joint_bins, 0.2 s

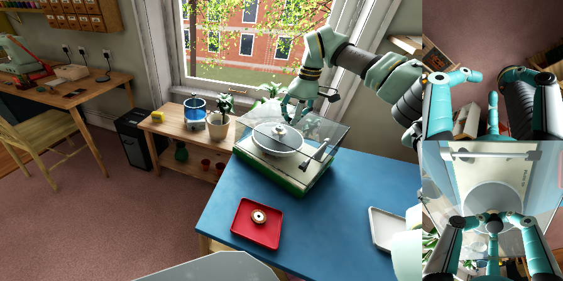R joints 109 54 -100 66 -122 121 66, 553 -460 189, 1 2 -100, 8 100 2, 15, tips 0 -13 144, 14 10 144, -13 10 145. L joints 119 56 -116 63 -115 118 -80, 529 510 207, 0 0 -100, 70 -71 0, 40, tips 0 28 133, 24 -14 133, -25 -13 132. Torso joints 250. Base. Head -17 38. Camera 109 -26 533, 75 -23 -62, -29 -96 0

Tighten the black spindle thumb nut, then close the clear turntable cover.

122 130 131 132 129 123 133 75 128 128 128 128 128 128 128 128 128 128 128 128 128 128 128 128 71 128 128 128 128 128 128 128 128 128 128 128 128 128 128 128
